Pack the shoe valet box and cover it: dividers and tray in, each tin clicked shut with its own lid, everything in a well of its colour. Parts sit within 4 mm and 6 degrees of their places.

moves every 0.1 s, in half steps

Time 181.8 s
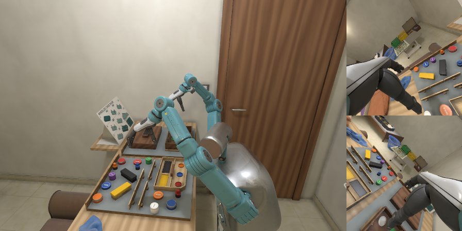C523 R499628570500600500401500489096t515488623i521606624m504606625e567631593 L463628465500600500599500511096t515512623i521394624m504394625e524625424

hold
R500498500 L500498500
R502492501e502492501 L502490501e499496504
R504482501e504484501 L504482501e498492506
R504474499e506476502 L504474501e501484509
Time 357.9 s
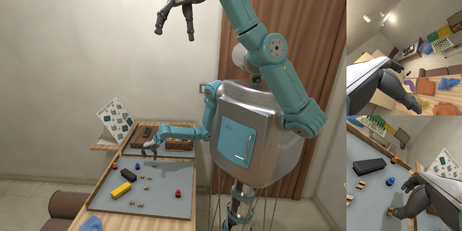C523 R459691525501600500410501544056t515511624i524582625m506583625e547655542 L502507416483598489582520554096t515512623i521394624m504394625e575521428

R445504403497512501500e423500440
R445502401499512502500e425492442
R447502401500510500500e422484444
R447502401500510500500e423478435
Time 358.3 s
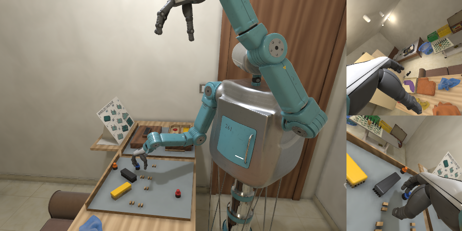C523 R447691504501600499415501552056t515511624i524582625m506583625e531653529 L502507416483598489582520554096t515512623i521394624m504394625e575521428

R447500403500512500500e420468437
R447500401499512502500e418458436
R445498403499512502500e420446432
R448500406500510500500e429438418
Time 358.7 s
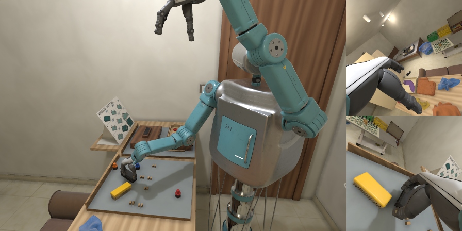C523 R435691483500600500420500560056t515511624i524582625m506583625e513645514 L502507416483598489582520554096t515512623i521394624m504394625e575521428

R454498419500510500500e444436417
R465500435500508500500
R481500464
hold
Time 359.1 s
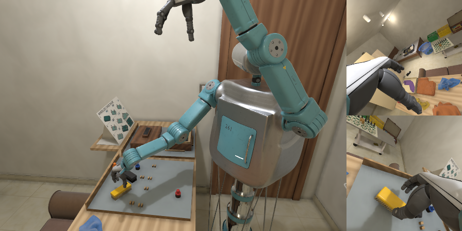C523 R428691470501600501423500564056t515511624i524582625m506583625e504632499 L502507416483598489582520554096t515512623i521394624m504394625e575521428

hold
hold
hold
hold
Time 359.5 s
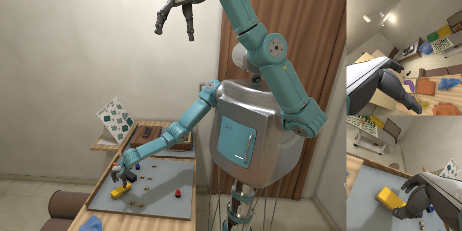C523 R428691470500600500423500564056t515511624i524582625m506583625e504632499 L502507416483598489582520553096t515512623i521394624m504394625e575521428

R502524501t500506500i500495500m500495500
R501546503500502500500
R502546501i500495500m500495500
R501534498t500504500i500495500m500495500
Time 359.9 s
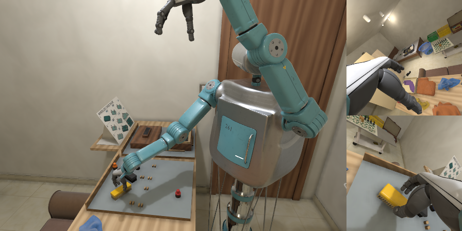C523 R428698470500600500424500565047t515516624i524578625m506578625e504631497 L502507416483598489582520554096t515512623i521394624m504394625e575521428

R501520498t500504500i500495500m500495500
R500506500i500495500m500495500
Rt500504500i500496500m500495500
Rt500504500i500496500m500495500
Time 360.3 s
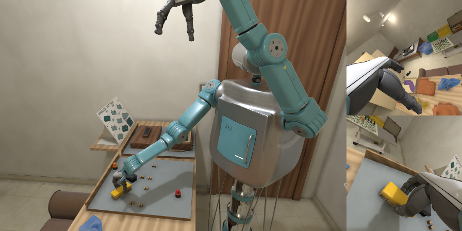C523 R428701470500600500424500565038t515519624i524572625m506572625e503630495 L502507416483598489582520553096t515512623i521394624m504394625e575521428

Rt500499500i500496500m501500500
Rt500506499i499498500m500498499
Rt501513497i499496499m500495498
Rt501520495i499493498m499492497
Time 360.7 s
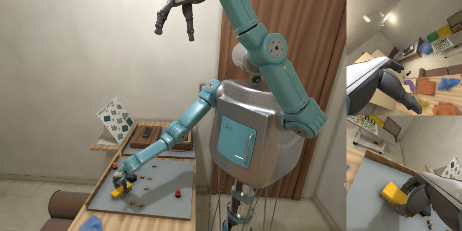C523 R428701470500600500424500565036t515521624i524571625m506572625e503630496 L502507416483598489582520553096t515512623i521394624m504394625e575521428

Rt501518496
Rt501518496i499491498m500490497
R500498500
R500494500
R500488500
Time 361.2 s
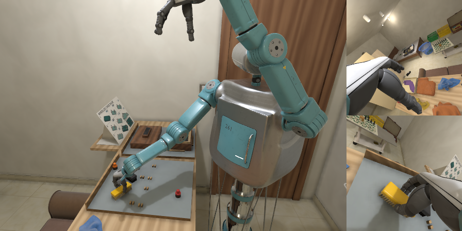C523 R428700470500600500424500565035t515521624i524571625m507571625e503630496 L502507416483598489582520553096t515512623i521394624m504394625e575521428

R500480500
R499472502
R501456504
R504444514500498500500
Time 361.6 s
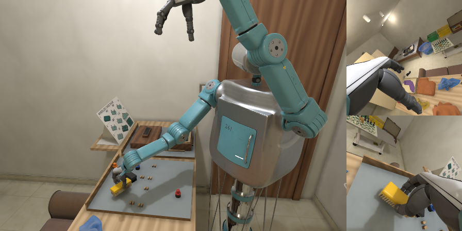C523 R428692471500600500424500565035t515521624i524571625m507571625e504633499 L502507416483598490582520553096t515512623i521394624m504394625e575521428

R510454550500496500500
R521472588500492500500
R527486607500490500500
R529490607500490500500
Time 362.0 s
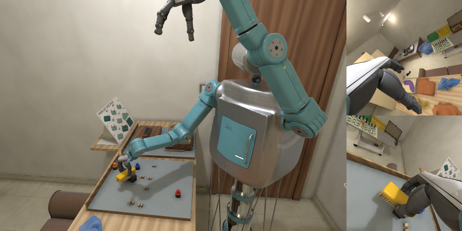C523 R433687489500600500420500560035t515521624i524571625m507571625e510643516 L502507416483598490582520553096t515512623i521394624m504394625e575521428

R531492606500490500500
R534490605500490500500e539518609
R536490605500490500500
R537492606500490500500
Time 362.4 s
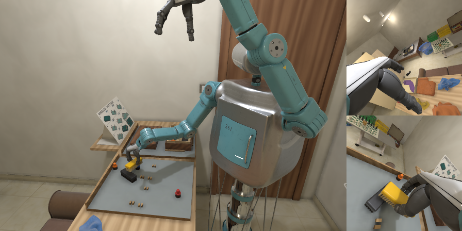C523 R440685511500600500416500554035t515521624i524571625m507571625e519647539 L502507416483598490582520553096t515512623i521394624m504394625e575521428

R540492605500490500500
R541490603501490498500
R543490602501490498500
R545490602500490500500
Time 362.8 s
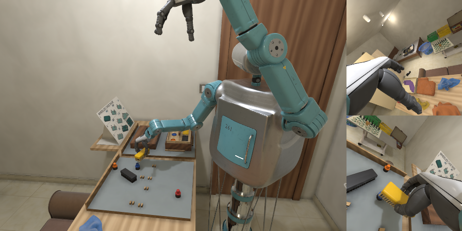C523 R449683534500600500412500547035t515521624i524571625m507571625e531645559 L502507416483598490582520553096t515512623i521394624m504394625e575521428

R548488601500490500500
R550488600500490500500e573458578
R553488599500490500500
R553488597501490498500
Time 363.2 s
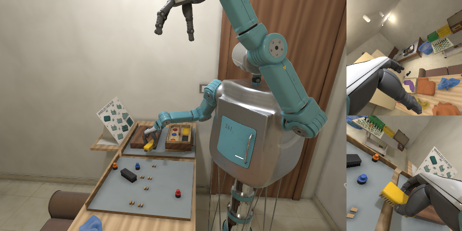C523 R460680555500600499408500540035t515521624i524571625m507571625e547636576 L502507416483598490582520553096t515512623i521394624m504394625e575521428

R556488595503490499500
R558488594502490501500
R563488594500490500500
R564486592501490498500e580454519
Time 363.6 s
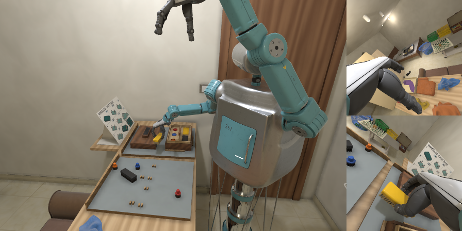C523 R473677575500600499405500532035t515521624i524571625m507571625e565627584 L502507416483598490582520554096t515512623i521394624m504394625e575521428

R564486592501490498500e579476498
R566488591500490500500e575496479
R569488589500490500500e567504470
R569486587502490501500e555508468
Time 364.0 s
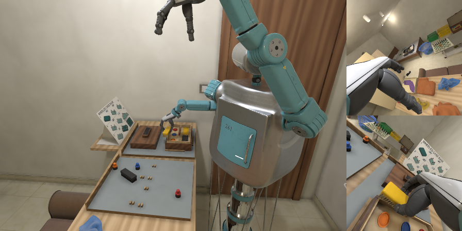C523 R487674594500600499403500525035t515521624i524571625m507571625e581624581 L502507416483598490582520554096t515512623i521394624m504394625e575521428

R572490586503490499500e543512468
R575494583501488498500e530518468
R576496581500488500500e517524470
R576500579500488500500e513514481
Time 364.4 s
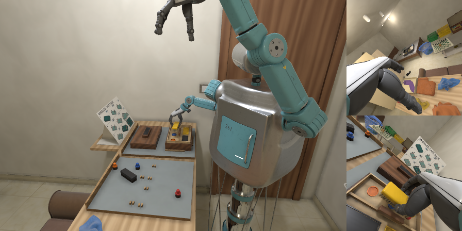C523 R503673612500600499402500517035t515521624i524571625m507571625e588627575 L502507416483598490582520553096t515512623i521394624m504394625e575521428

R579500578501490498500e513492498
R577500577501490498500
R568498566503490499500e505484510
R553498550503492499500e495500502
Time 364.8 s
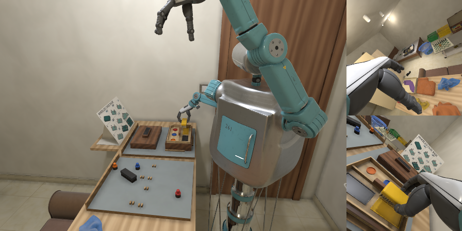C523 R518673627500600499401500510035t515521624i524571625m507571625e590625575 L502507416483598490582520553096t515512623i521394624m504394625e575521428

R529500527e492508499
R509500510
hold
hold
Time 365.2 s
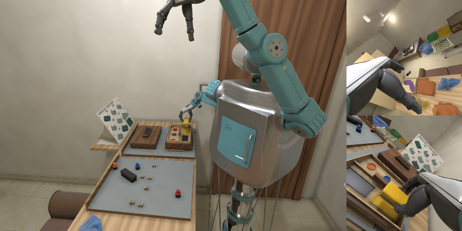C523 R521673629501600500400501509035t515521624i524571625m507571625e589626575 L502507416483598490582520554096t515512623i521394624m504394625e575521428

R498530499494498494500
R496560501488498485500
R494564500488498481500
R496550501491500482500
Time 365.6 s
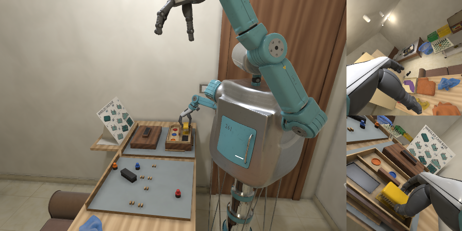C523 R520684629511599492401511507035t515521624i524571625m507571625e584626578 L502507416483598489582520553096t515512623i521394624m504394625e575521428

R500532500495500490500
R500518500
R494508506
R490502511502500501500
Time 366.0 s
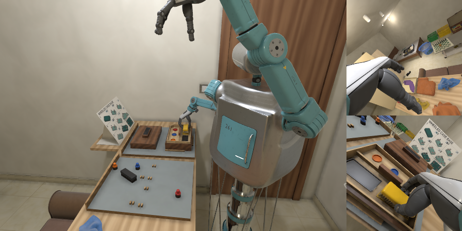C523 R520687630514599491401514507035t515521624i524571625m507571625e580627580 L502507416483598490582520554096t515512623i521394624m504394625e575521428

R495504507507500511500
R506506500510500520500i499491498m499491498
R512506496508500520500
R510506495504500512500
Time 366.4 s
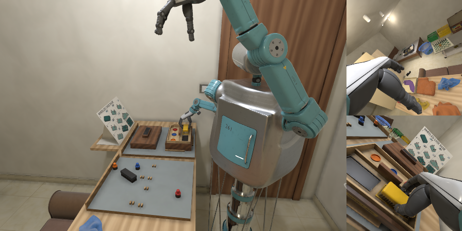C523 R520688630503600496400503508035t515521624i524571625m506571625e583630576 L502507416483598490582520554096t515512623i521394624m504394625e575521428

R506504496502500507500
hold
hold
hold
Rt500509499i500495499m500496499
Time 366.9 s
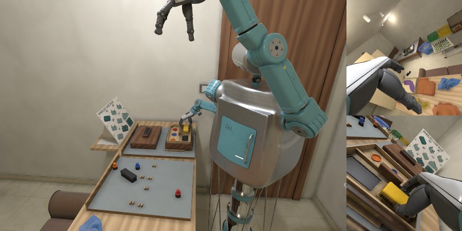C523 R521689630500600497400500508035t515521624i524571625m506571625e584631574 L502507416483598489582520554096t515512623i521394624m504394625e575521428

R500498500t500499500i500499500m500499500
Ri500501500m500501500
R500496500t500499500i500502500m500502500
R500494500t500499500i500503500m500503500
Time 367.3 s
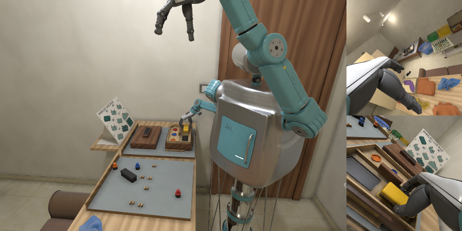C523 R521688630500600497400500508039t515519624i524572625m506572625e584630574 L502507416483598489582520554096t515512623i521394624m504394625e575521428

R500486500t500498500i500503500m500503500
R497468497t500492500i500508500m500509500
R490452486500496500500i500508500
R472460459500490500500t500495500
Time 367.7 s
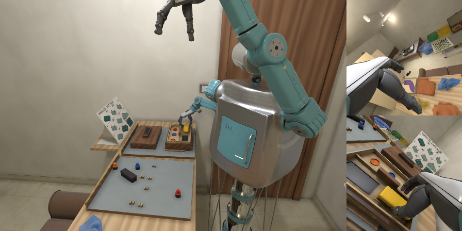C523 R520682628500600497400500507051t515513624i524579625m506580625e586629575 L502507416483598489582520554096t515512623i521394624m504394625e575521428

R450480430500486500500
R438494415500482500500
R438498411500482500500
R440500411500482500500
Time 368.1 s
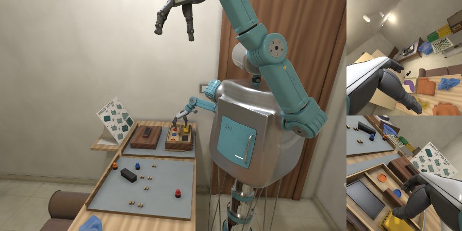C523 R508679612501600498400501495055t515512624i524582625m506582625e586631572 L502507416483598489582520554096t515512623i521394624m504394625e575521428

R439502413500480500500
R437504413499480502500
R437508413499482502500
R439512413500482500500
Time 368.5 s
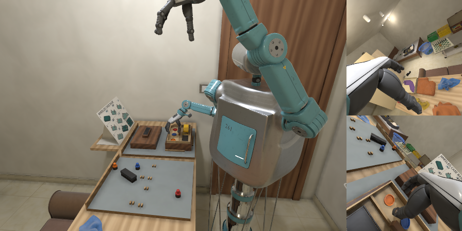C523 R495680593501600498402500481055t515512624i524582625m506582625e582635571 L502507416483598489582520554096t515512623i521394624m504394625e575521428

R439514413500482500500e458526492
R439514413499482502500
R439514413499482502500
R439514413500480500500
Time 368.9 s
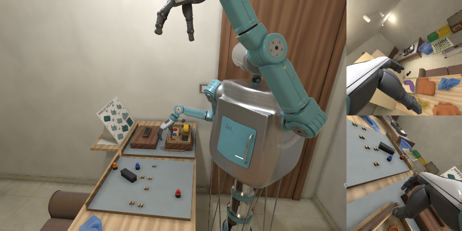C523 R482683575501600498405500468055t515512624i524582625m506582625e573640569 L502507416483598489582520554096t515512623i521394624m504394625e575521428

R438514415500480500500
R438514415500482500500
R439514413499482502500
R439514413499482502500e436520478
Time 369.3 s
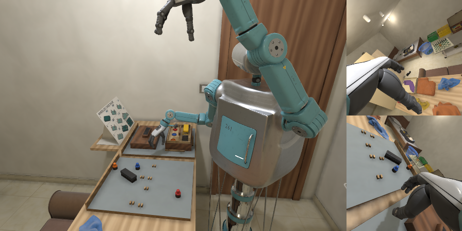C523 R469686556501600499411500455055t515512624i524582625m506582625e560643568 L502507416483598489582520554096t515512623i521394624m504394625e575521428

R441512414500482500500e431518474
R439510413500482500500
R439508413499482502500
R439508413499482502500
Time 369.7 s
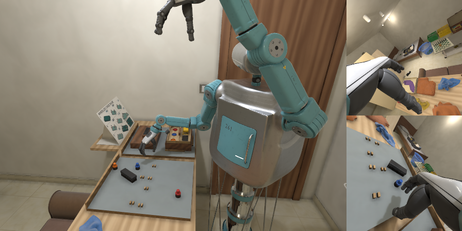C523 R456689538501600499418500443055t515512624i524582625m506582625e544646562 L502507416483598489582520554096t515512623i521394624m504394625e575521428

R440506411499482502500
R439506413500482500500
R439506413500480500500
R439504413499480502500e425494442
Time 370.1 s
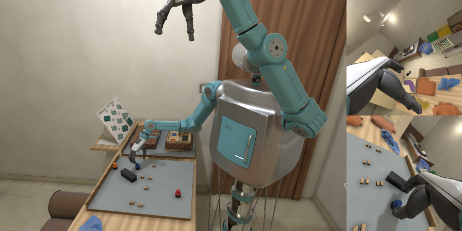C523 R443691519501600500426501432055t515512624i524582625m506582625e527646554 L502507416483598489582520554096t515512623i521394624m504394625e575521428

R441502414499482502500
R450502425499486502500
R461500442499488502500
R479500468
